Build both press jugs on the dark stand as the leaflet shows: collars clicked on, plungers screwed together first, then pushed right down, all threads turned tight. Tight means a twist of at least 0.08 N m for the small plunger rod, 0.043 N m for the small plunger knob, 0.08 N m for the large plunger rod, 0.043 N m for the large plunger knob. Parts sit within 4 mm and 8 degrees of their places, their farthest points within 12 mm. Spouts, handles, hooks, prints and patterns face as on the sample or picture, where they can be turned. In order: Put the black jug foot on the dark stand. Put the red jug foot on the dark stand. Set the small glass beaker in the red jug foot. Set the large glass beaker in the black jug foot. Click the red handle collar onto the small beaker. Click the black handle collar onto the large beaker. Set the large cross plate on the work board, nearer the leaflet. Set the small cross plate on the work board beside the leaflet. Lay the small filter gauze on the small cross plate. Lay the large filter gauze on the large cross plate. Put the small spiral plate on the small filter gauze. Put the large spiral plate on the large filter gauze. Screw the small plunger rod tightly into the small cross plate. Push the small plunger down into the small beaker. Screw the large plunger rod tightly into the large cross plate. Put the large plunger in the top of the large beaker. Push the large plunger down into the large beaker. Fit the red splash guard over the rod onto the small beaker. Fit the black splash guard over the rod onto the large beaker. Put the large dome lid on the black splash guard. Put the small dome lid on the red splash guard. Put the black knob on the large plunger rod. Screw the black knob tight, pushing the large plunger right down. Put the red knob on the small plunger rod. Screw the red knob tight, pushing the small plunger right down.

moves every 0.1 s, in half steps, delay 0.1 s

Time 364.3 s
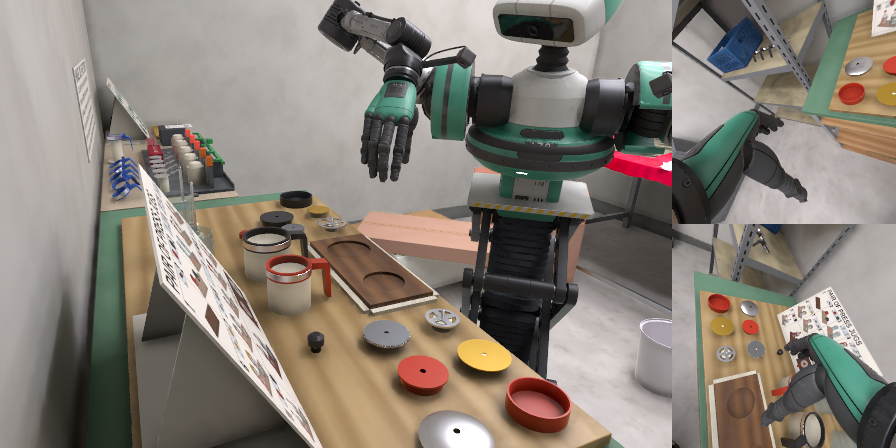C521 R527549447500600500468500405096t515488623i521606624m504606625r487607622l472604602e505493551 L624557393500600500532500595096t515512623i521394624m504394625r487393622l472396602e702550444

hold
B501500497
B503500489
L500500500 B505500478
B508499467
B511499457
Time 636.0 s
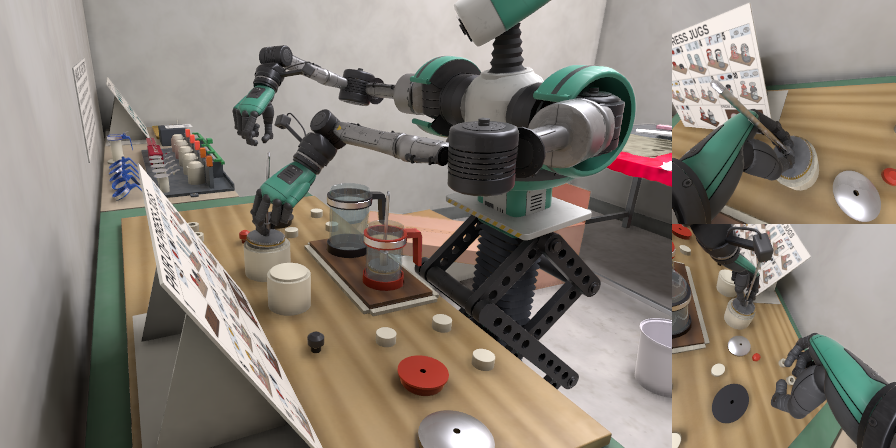C521 R456559532500600499454499411011t518528607i517566608m507543574r490540566l479539559e517535617 L468587471472595516549499587009t515466624i524442625m507441626r490457556l478458551e553540419

L504508507499422498500
L504512505500472497500t501492497m500503498
L502508499500530497500t502491497i499506498
L502508493499574498500t502489497i499507498m499504499
L501506492499600498500t501484495i499510497m499505498
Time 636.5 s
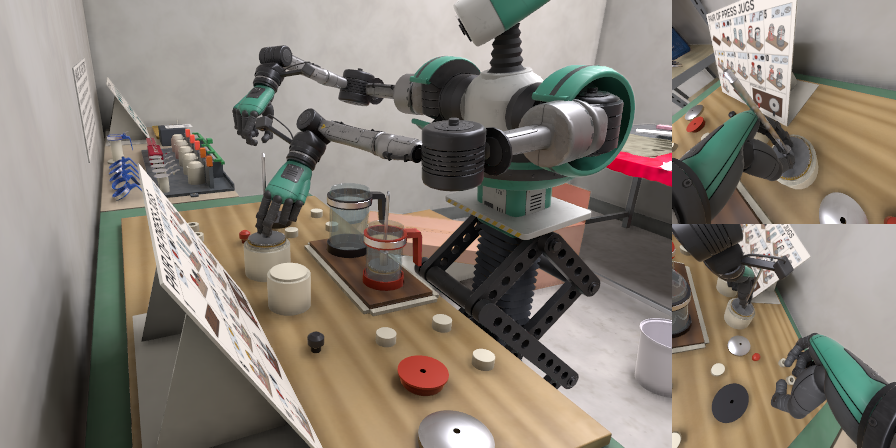C521 R456559533500600499454499411011t518528607i517566608m507543574r490540566l479539559e517535617 L468589472470595508526500597009t516466624i523442625m507442625r490457556l478458551e545542431

L497506490499612498500t501481494i498511496m499506498
L495504491500616497500t500483494
L495504494500608497500t500485495i498509496m500504498e555498441
L493506495500598500500t500487496i498508497m500503499e537496464
L495504497501592502500t500489496
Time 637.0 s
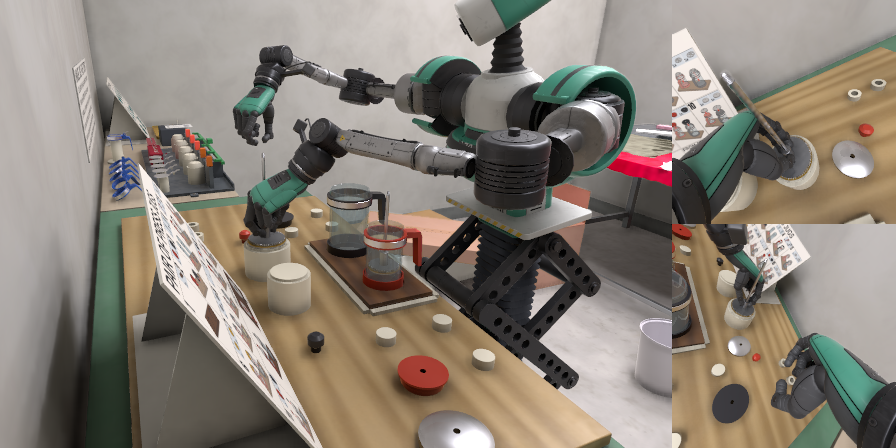C521 R456559532500600499454499411011t518528607i517566608m507543574r490540566l479539559e517535617 L468589471491595529594499533008t516465624i524443625m506442625r490457556l478458551e560541410

L494504499501588502500i499507497
L496506501500586500500t499489497
L496506501500588500500
L497506503502590499500t500486495i498508497m500504498
L497506503503590500500t500485495i498509497
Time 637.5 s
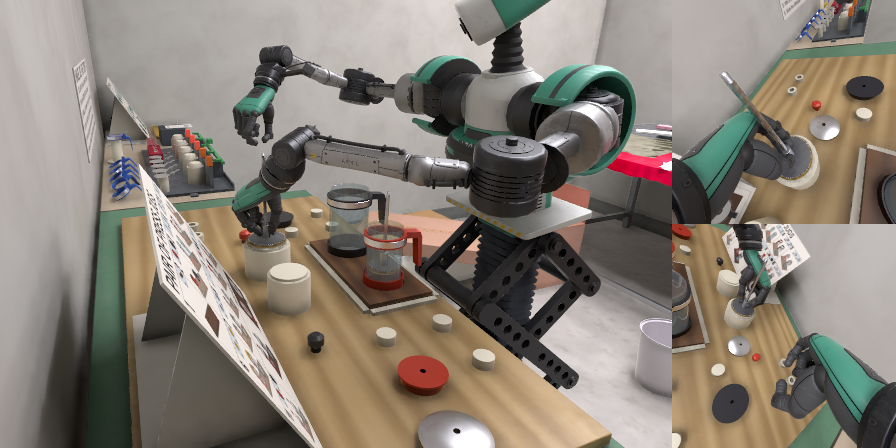C521 R456559532500600499454499411011t518528607i517566608m507543574r490540566l479539559e517535617 L467589471515595527589499455008t516465624i524442625m506442625r490457556l478458551e560544412

L497508503503582500500t500487495
L497508503501568502500m500505498
L498506501501540502500
Lt500485495
L500506500500504500500t500483494i497510496m500506498
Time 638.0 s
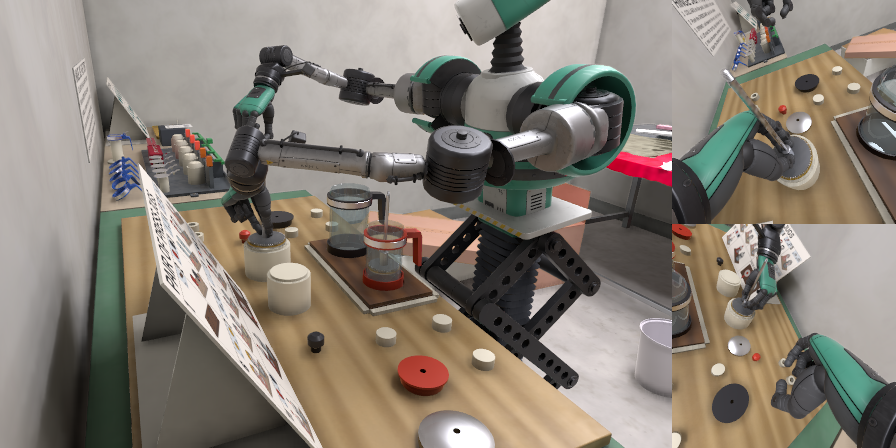C521 R456559533500600499454499411011t518528607i517566608m507543574r490540566l479539559e517534617 L467589471527595516552500415007t516465624i524443625m506442625r490457556l478458551e547545430

hold
hold
L502498499500472500500
L504492499500444500500e550506414
L507492496500424500500e562496406
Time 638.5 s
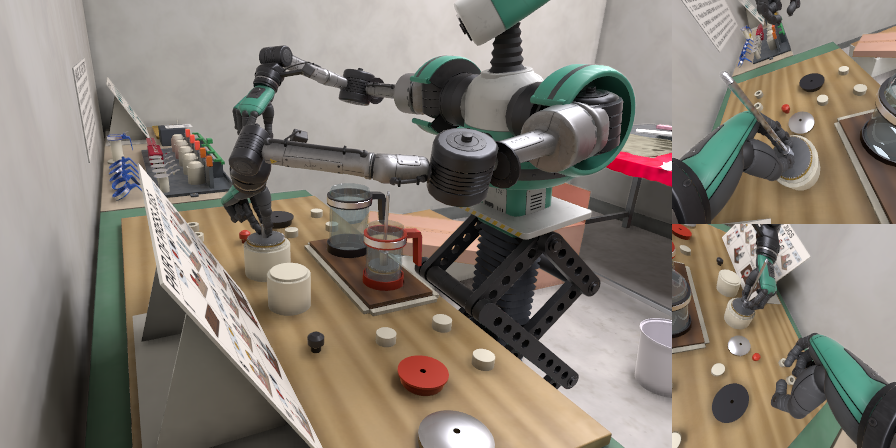C521 R456559533500600499454499411011t518528607i517566608m507543574r490540566l479539559e517535617 L467589471524595518563499422008t514465624i523443625m506442625r490457556l478458551e548546428

L509492498502416499500e560484422
L507492499503412500500t502485495i499509497
L506496501503414500500m500506497
L504498502501418502500e522498479
L503498500500414500500t502486496
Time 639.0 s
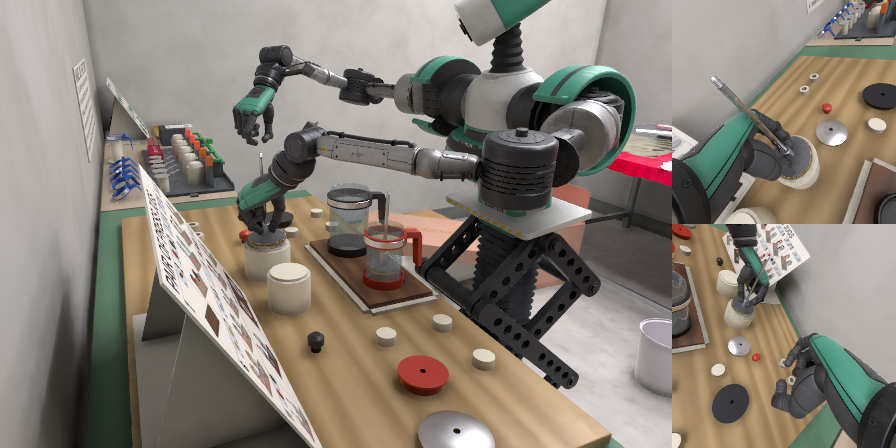C521 R456559532500600499454499411011t518528607i517566608m507543574r490540566l479539559e517535617 L468588471505595530599499487007t514465624i524443625m506442625r490457556l478458551e562541409

L504498499502408499500t502487496i498508497m500505498
L504496502500402500500
L507498505500394500500t502488496i498507497
L506500508500388500500t502489497m500504498
L504502507499386498500t502490497i499507498
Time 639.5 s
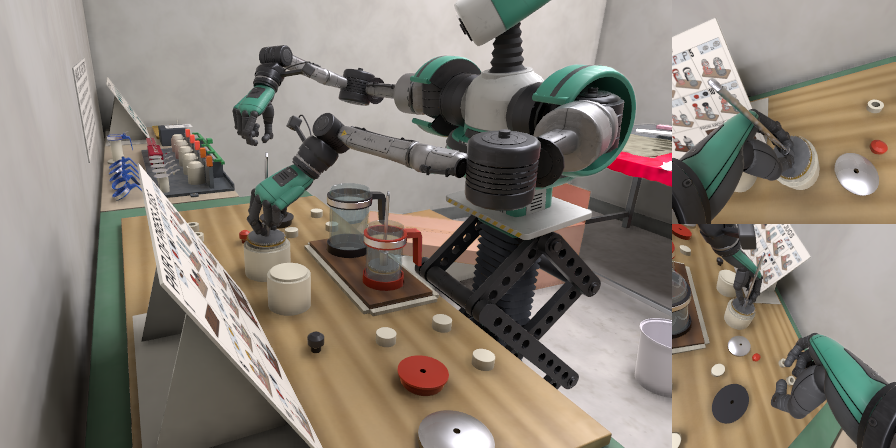C521 R456559532500600499454499411011t518528607i517566608m507543574r490540566l479539559e517535617 L468587471479595524573499568008t514465624i523443625m506442625r490457556l478458551e558542413

L504502507499394498500e436506601
L502506506499412498500
L503508503499450498500t502490497i498506498e475516557
L503510500499508498500t502491498m500503499
L503510495499558498500t502492498
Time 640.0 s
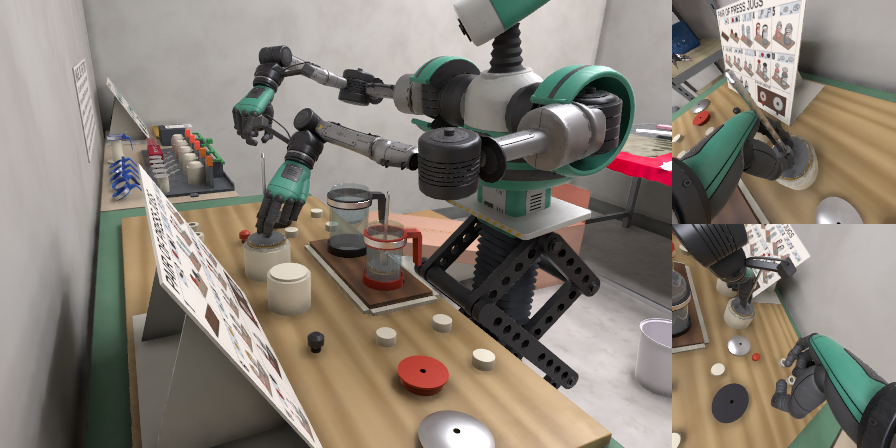C521 R456559533500600499454499411011t518528607i517566608m507543574r490540566l479539559e517535617 L467589472468595505517500599008t515465624i523443625m507442625r490457556l478458551e546546432

L501508492500592497500
L498506491499610496500t500492498i499506498m500502500e563492403
L496506493499614498500m500501500e566490414
L495506494500610500500t499493498i499505498e559494433
L496506495502602499500e542498457
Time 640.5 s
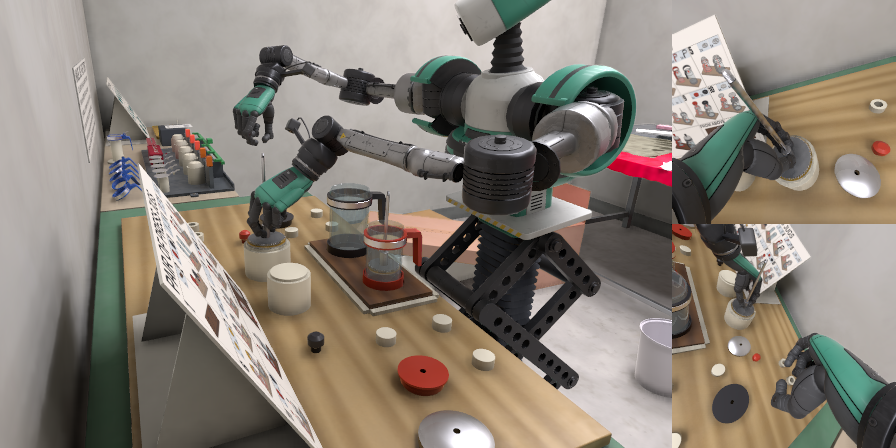C521 R456559532500600499454499411011t518528607i517566608m507543574r490540566l479539559e517535617 L468589472484595526584500554009t516466624i524442625m507442625r490457556l478458551e557544414

L495506497502596499500t499494498i499504498
L496506498500590500500i499505498
L497506500500586500500t499492497i499506498
L497506500500586500500t499489496i499508497m499504498
L496506501500590500500t499486496i498509497m499505498
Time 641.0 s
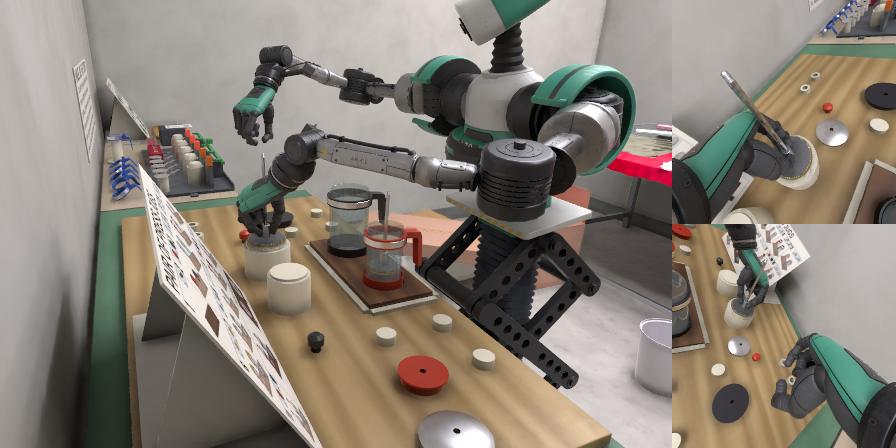C521 R456559532500600499454499411011t518528607i517566608m507543574r490540566l479539559e517535617 L467589471512595528594499466008t516465624i524442625m506442625r490457556l478458551e560546412

L497506503503594500500t500484495i498510497m499507497
L497504503503588500500t500483494i498511496m500507497
L498502501503574500500t500484494i498510496
L500498500500528500500t500486495m500506497
L503492500500472500500t500488496i498508497m500506498e527500457
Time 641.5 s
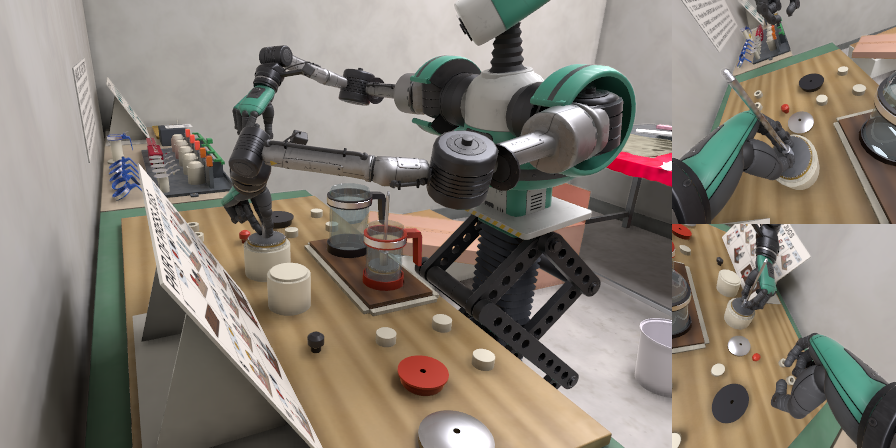C521 R456559532500600499454499411011t518528607i517566608m507543574r490540566l479539559e517535617 L467589471527595517555499417007t515465624i524443625m506442625r490457556l478458551e548547428

L506490495500432500500t500489496i498507497m500504498
L509492495501414502500m500505498
L507494499501408502500
L505496503501412502500t502486496i499508498m500506498
L503496503502416499500t503483495i499509497m500507497
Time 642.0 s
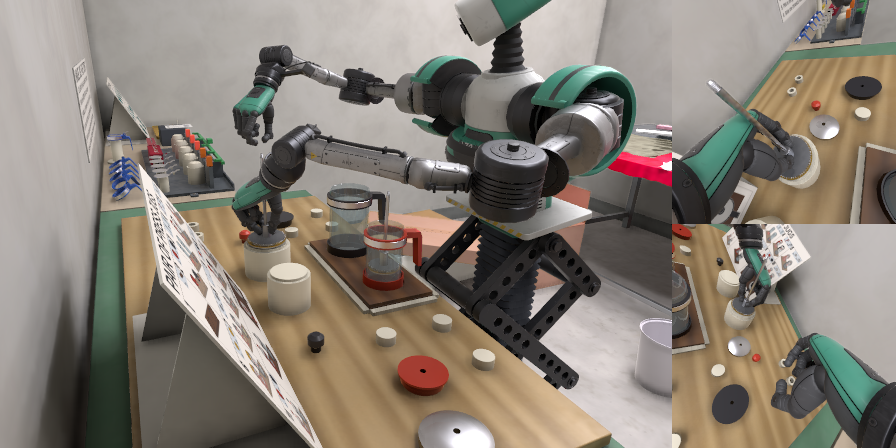C521 R456559532500600499454499411011t518528607i517566608m507543574r490540566l479539559e517535617 L467588471510595529595499469008t514465624i523443625m506442625r490457556l478458551e560546412

L504496502502414499500
L504498499500410500500t502486495i498508497m499506497
L506498501501406502500t502490497i498507498m499504498
L505498503500398500500t502493498i499505498m500503499
L506500508500390500500t502494498i499505498m500502499
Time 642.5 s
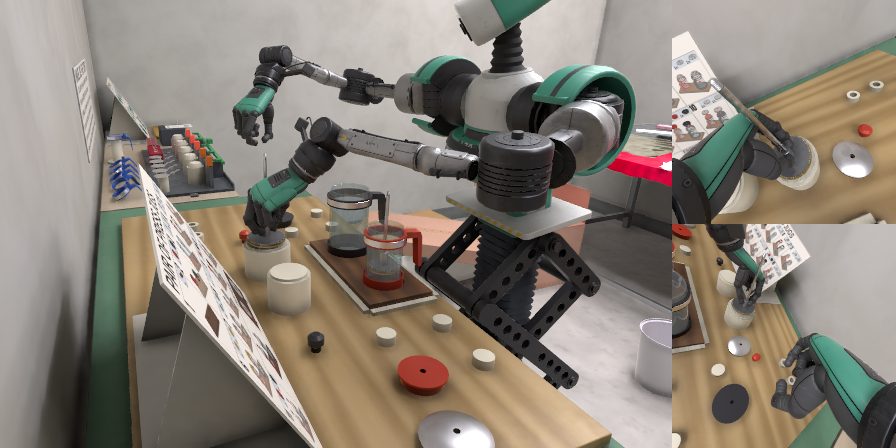C521 R456559532500600499454499411011t518528607i517566608m507543574r490540566l479539559e517535617 L468588471485595528588499548008t514465624i524442625m506441625r490457556l478458551e561542410

L505500509499386498500t501495498i499504498e431504589
L504502507499390498500e433504600
L502506506499406498500t502493498i499505499m500503499e446508597
L502510506499438498500t502488497i499507498m500505498
L503510500499496498500t503484495i498509497m500507497
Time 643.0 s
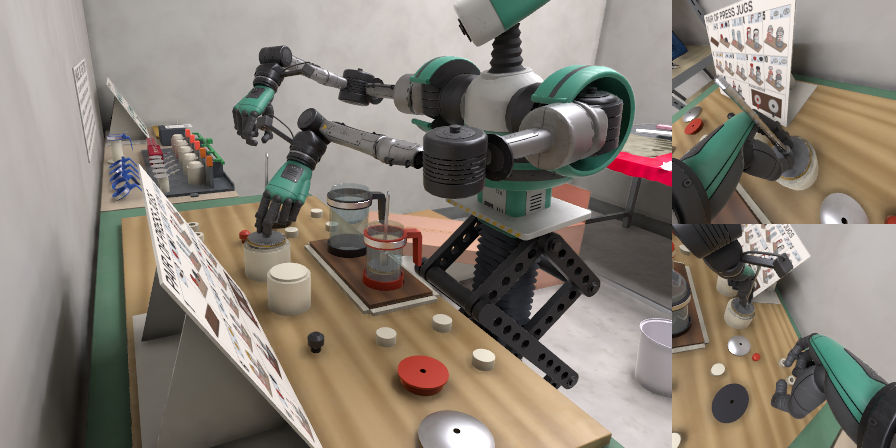C521 R456559532500600499454499411011t518528607i517566608m507543574r490540566l479539559e517535617 L468589472469595505515500599009t515466624i524442625m506441625r490457556l478458551e546544431

L502508496499550498500t502485495m500506497
L501508492500588497500t502488496i498508497m500505498
L499506490500606497500t501489496i499507497m500504498
L497506490499614498500m500504499
L495504494499612498500t500488496e560494429
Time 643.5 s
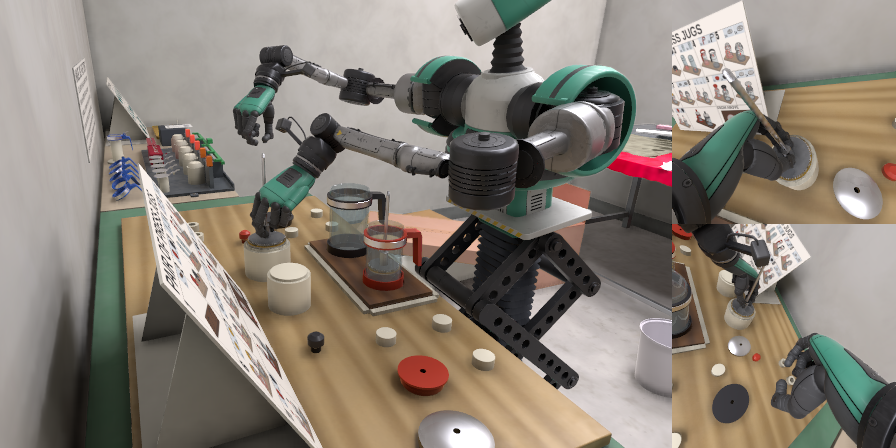C521 R457559532500600499454499411011t518528607i517566608m507543574r490540566l479539559e517535617 L468589472478595522569500573008t516466624i524443625m506442624r490457556l478458551e553544419

L495504497499604498500t500485496i498507498m500504499
L495504497502596499500t500484495i498509497m500505498
L496504498503592500500
L496506501501588502500t499487496i498508497
L497506503500586500500t499489496i498507497m500504498
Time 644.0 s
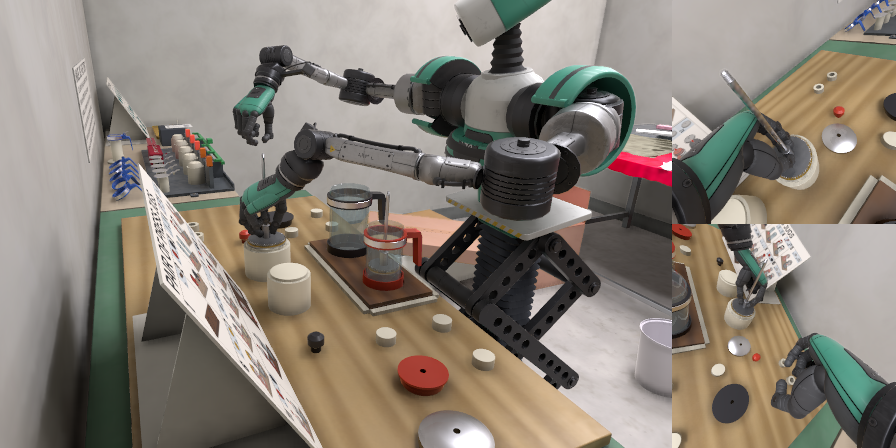C521 R456559532500600499454499411011t518528607i517566608m507543574r490540566l479539559e517535617 L467589471504595531600499491008t516465624i524443625m506442625r490457556l478458551e563544409

L497506503500588500500t499491497i498506498
L497506503501590502500m500503499
L497506503503586500500t500490497i499507498m500504499
L496508501503580500500t500487496i499508497m500505498
L498508501503558500500
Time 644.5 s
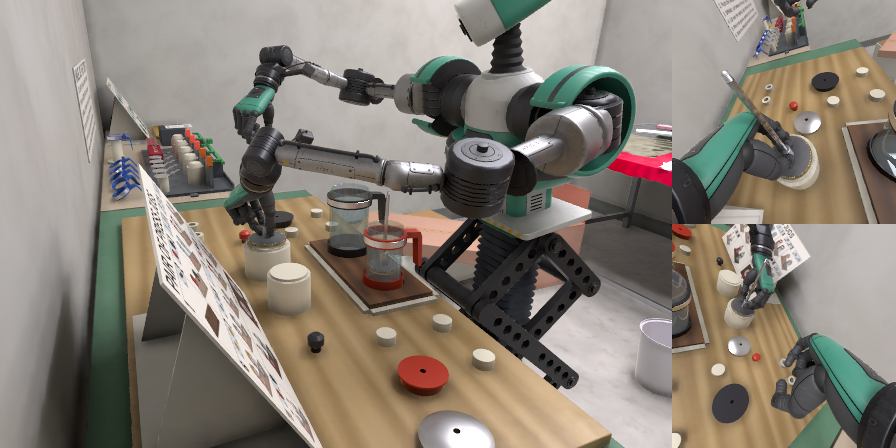C521 R456559532500600499454499411011t518528607i517566608m507543574r490540566l479539559e517535617 L467589471524595520565499424008t516465624i524442625m507442625r490457556l478458551e552548421

L500506500500528500500t499488496
hold
hold
hold
L502498499500474500500e526506453
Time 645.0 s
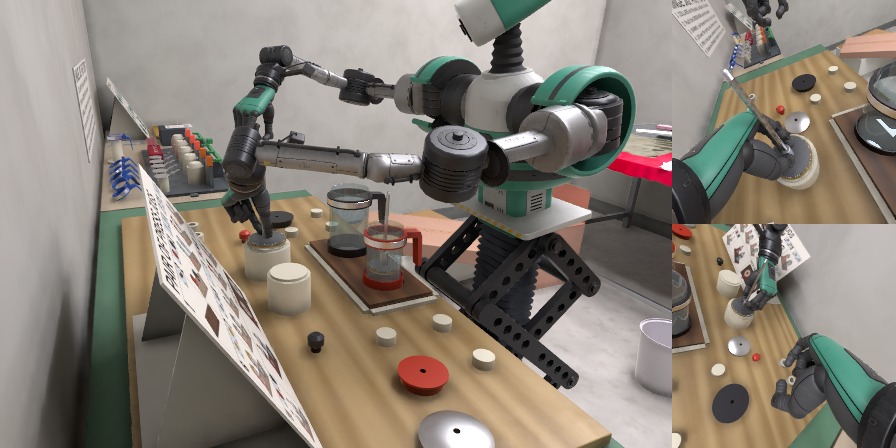C521 R456559532500600499454499411011t518528607i517566608m507543574r490540566l479539559e517535617 L467589471527595515550499413008t515465624i524443625m507441625r490457556l478458551e546545432

L504492499500444500500
L507490496501424502500
L507492496501412502500t502488496m499506498
L507494499503410500500e553476435
L505496503503412500500e539476457
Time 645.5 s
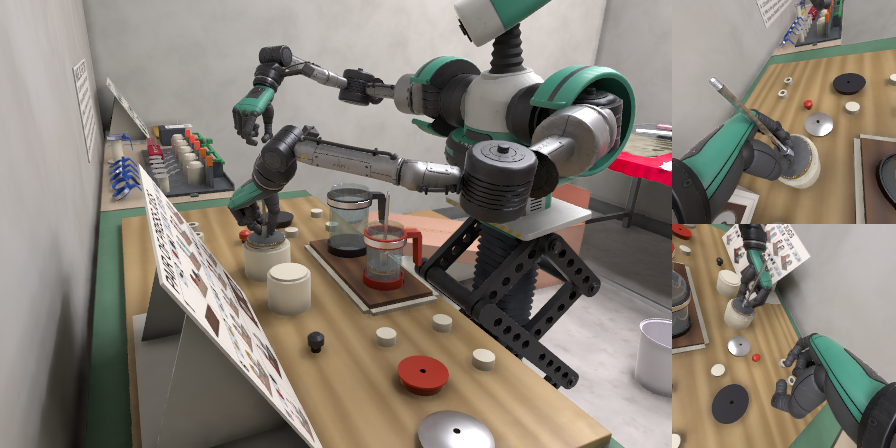C521 R456559532500600499454499411011t518528607i517566608m507543574r490540566l479539559e517535617 L467588471514595527590499456008t514465624i524443625m506441625r490457556l478458551e557547414

L504496502502414499500e522500479
L504498502500410500500
L504498499500406500500
L504496502501400502500t502489497
L507500505500394500500
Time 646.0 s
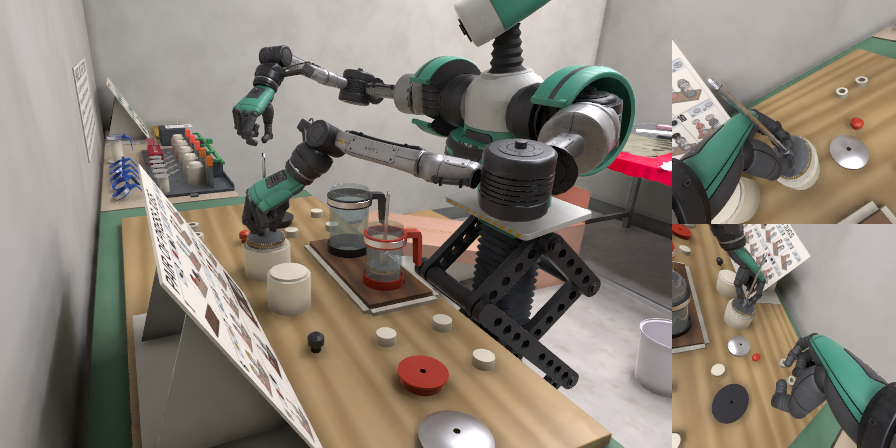C521 R456559532500600499454499411011t518528607i517566608m507543574r490540566l479539559e517535617 L468588471490595529593499536008t514465624i524443625m506441625r490457556l478458551e562545409

L506500508500388500500
L504500507499386498500t502489497i498506498m500504498
L504502507499398498500t502490497e439504598
L502508506497416497500t502491497i498505498e454508591
L503510503497462497500t502492498m500503499e480514548
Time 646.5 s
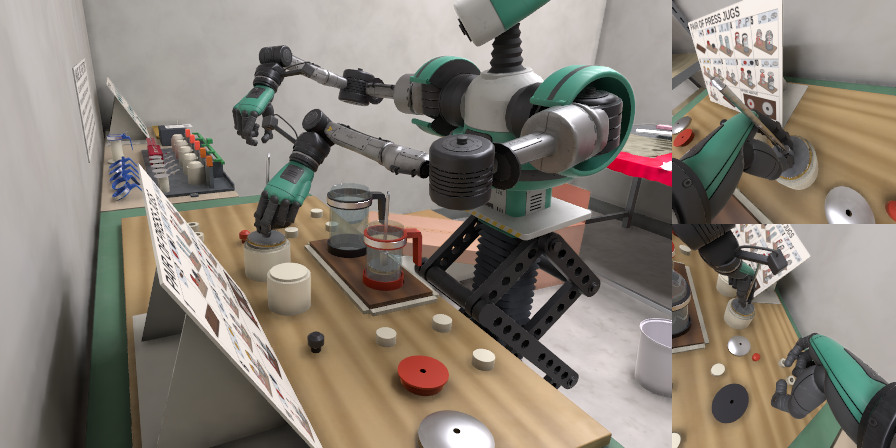C521 R456559532500600499454499411011t518528607i517566608m507543574r490540566l479539559e517535617 L468588472469595508525500597008t515465624i523443625m506442625r490457556l478458551e548547428

L504510499499518498500
L502508493500566497500t501491498i499507498m500504499
L499508490500596497500t500489496m500504498e555496407
L498506491500612497500m500503499e565492404
L496506493499616498500t499490497i499506498m500502499e566492416
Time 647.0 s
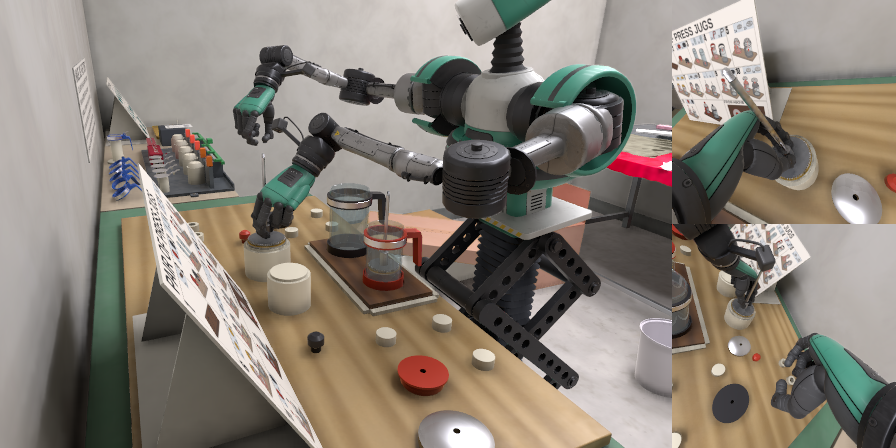C521 R457559532500600499454499411011t518528607i517566608m507543574r490540566l479539559e517535617 L468589472478595522569500572008t517466624i524443625m506442625r490457556l478458551e555548417

L495506494499610498500t499491497e552496441
L495506497500600500500t499489497m500503499e536498465
L495506497502594499500i498507498
L496506498502590499500t499488496i498507497
L497506500500588500500
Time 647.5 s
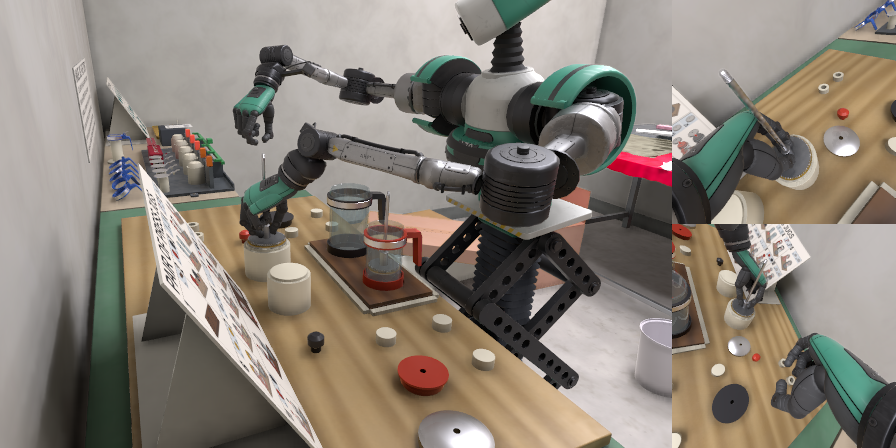C521 R457559532500600499454499411011t518528607i517566608m507543574r490540566l479539559e517534617 L467589471502595531600499498008t516465624i523442625m506442625r490457556l478458551e563546409

L496506501500590500500t499490497
L496508501500594500500
L497506503503592500500t499488496m500505498
L497504503503584500500t499487495i499508497
L498502501503564500500
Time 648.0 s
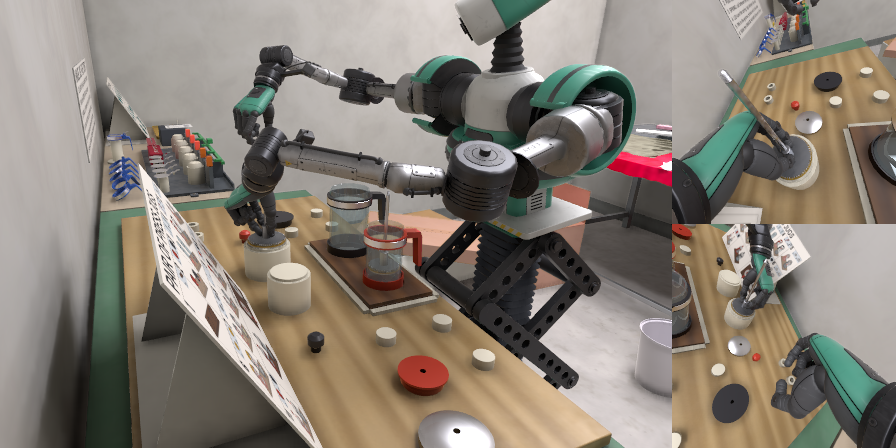C521 R456559532500600499454499411011t518528607i517566608m507543574r490540566l479539559e517534617 L467589471523595520567499426008t516465624i523442625m506442625r490457556l478458551e553549421

L502496499500510500500t499486495
L503490497500458500500t500485495i498509497m500506497e538508437
L506490495501424502500t501484495m500507497e560508406
L509494498501412502500e566498414
L508494501503408500500t502485495
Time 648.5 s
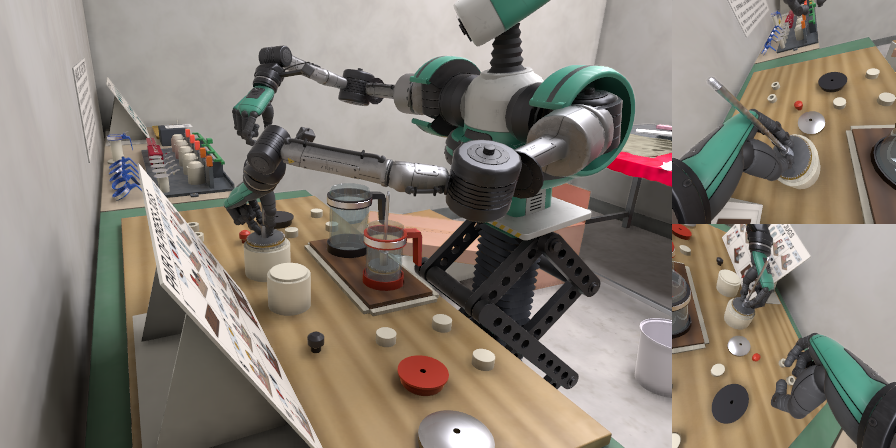C521 R456559532500600499454499411011t518528607i517566608m507543574r490540566l479539559e517535617 L467589471519595524581499442008t514465624i524443625m507441625r490457556l478458551e554548419

L505494503503412500500t502486495i498508497
L504496502502412499500t502488496i499507497m499506497e522490476
L504498502502412499500t502489497i499506498m499505498
L504498499500410500500
L504498502500402500500m500505498
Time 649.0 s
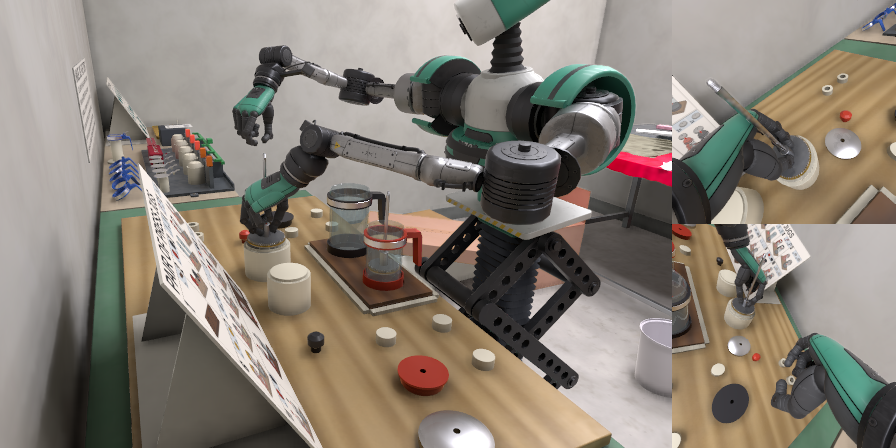C521 R456559532500600499454499411011t518528607i517566608m507543574r490540566l479539559e517535617 L468588471495595531598499518008t514465624i524443625m506441625r490457556l478458551e563546409

L507498505500392500500t502490497e452498548
L506500508500388500500t502491497e437500574
L504498507499386498500t502492497i499505498m500504498e430504595
L504502507499396498500e439506598
L504508507497414497500t501492498m500503499
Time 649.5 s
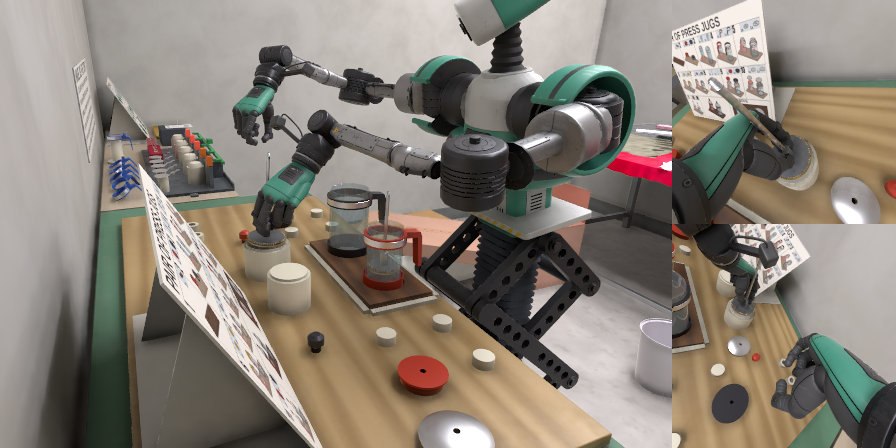C521 R456559532500600499454499411011t518528607i517566608m507543574r490540566l479539559e517534617 L468588472471595513540499592008t515465624i524443625m506441625r490457556l478458551e551546422

L503510503497460497500t501489497i498506498m500504498
L503508500499518498500t502486495i498508497m500506497e510512484
L502508493500568500500t502485495e537508432
L499506490500598497500t501486495m500506498e557500406
L497506490500610497500t501485495i498509497e565494406
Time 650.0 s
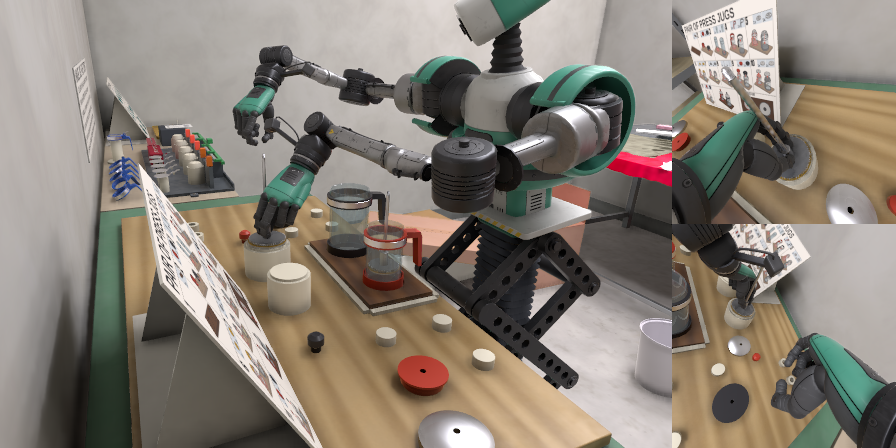C521 R456559532500600499454499411011t518528607i517566608m507543574r490540566l479539559e517535617 L468589472472595514545500590008t516465624i524443625m506442625r490457556l478458551e549548427

L495504491499614498500t501483494m500507497e565496419
L495504494499610498500m500506498e552496441
L495504497500600500500t500484495e535496463
L494504499502594499500
L496504501502590499500t499486495i498508497m500505498
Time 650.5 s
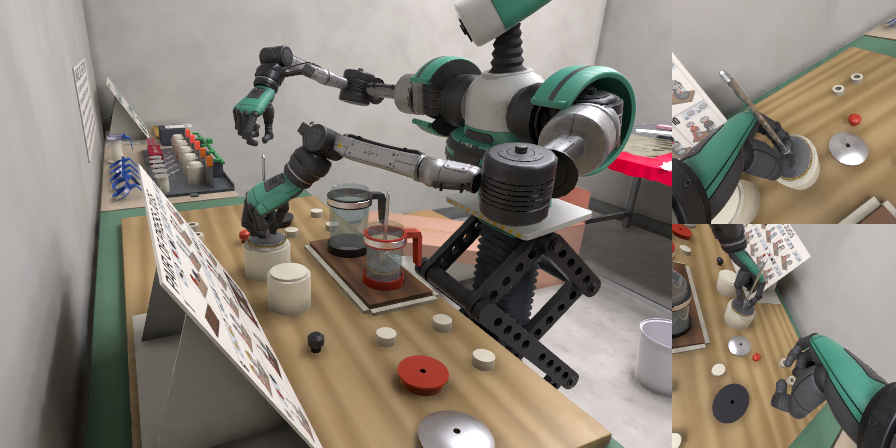C521 R456559532500600499454499411011t518528607i517566608m507543574r490540566l479539559e517535617 L468589471497595530599499515008t516465624i523443625m507442625r490457556l478458551e562546409

L497506503501588502500t499487496
L497506503501590502500t499489497i499506498m500503499
L497506503500594500500t499490497
L495508504502594499500
L495508504503584500500t499491497i499505498e435484591
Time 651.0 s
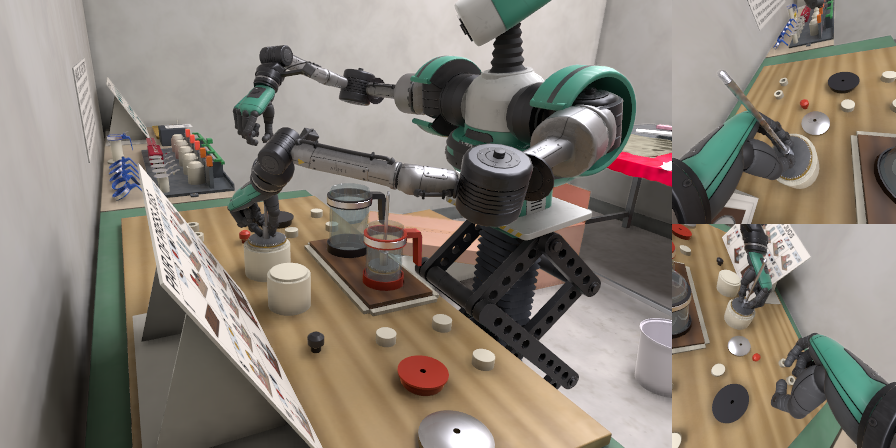C521 R457559532500600499454499411011t518528607i517566608m507543574r490540566l479539559e517535617 L467589471520595523578499438008t516465624i524443625m507442625r490457556l478458551e556549416

L497508503503568500500t498492497m500502499e439472593
L498506501501542502500t496491497m500501500
Lt495489497i499506498
L500506500500504500500t496485495i498508497m500504499
Lt498484495m500505498
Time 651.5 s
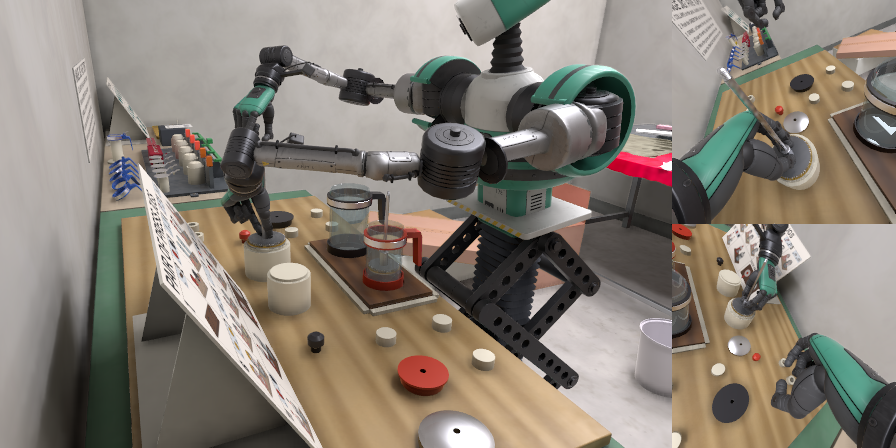C521 R456559532500600499454499411011t518528607i517566608m507543574r490540566l479539559e517535617 L467590471527595514547500412008t517465624i524443625m507442625r490457556l478458551e545545433

L500506500t497486495
L500504500500498500500t497487495
L502498499500478500500i499507497m499504498
L504492499500454500500t497488496i499507498
L507492496500430500500t499486496m499506498
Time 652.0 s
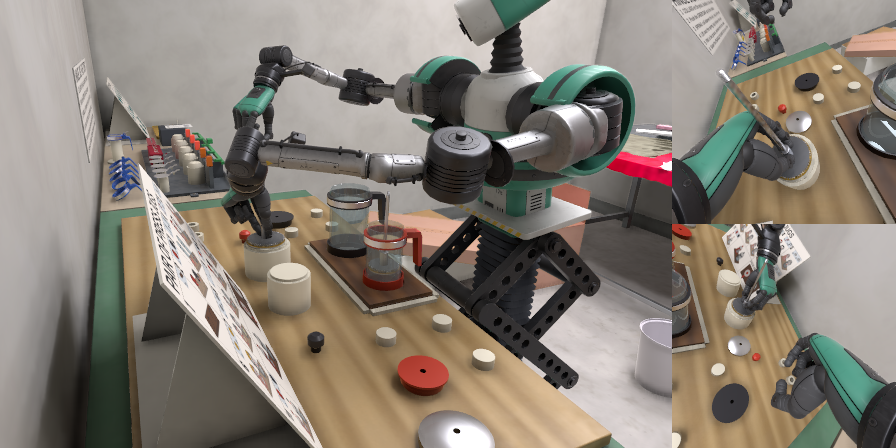C521 R456559533500600499454499411011t518528607i517566608m507543574r490540566l479539559e517535617 L467589471526595516557499418008t514465624i523443625m506441625r490457556l478458551e547545430

R502498499 L507494499503416500500t501485495i499508497m500509496e568500409
L508496501503412500500
L507494502503414500500t502488496i499507497m500507497
L505496503503414500500t502489497i499505499m500506498e530494470
L504498502502414499500t503490497e515520490
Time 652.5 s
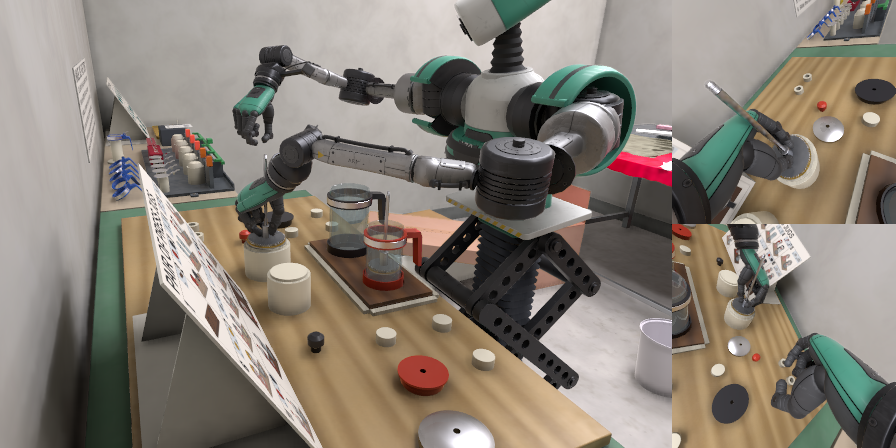C521 R456559532500600499454499411011t518528607i517566608m507543574r490540566l479539559e517535617 L468589471507595530598499479007t513464624i524444624m507440626r490457556l478458551e561544410

L503500500500412500500m499507497
L503498500500408500500t502492498i499504498m499505498
L503500503500416500500t502495499i499503499m500504499
L504506505500430500500t502496499i499502499m500503499r500500501
L503510503499466498500t502496499r500501502l501501501
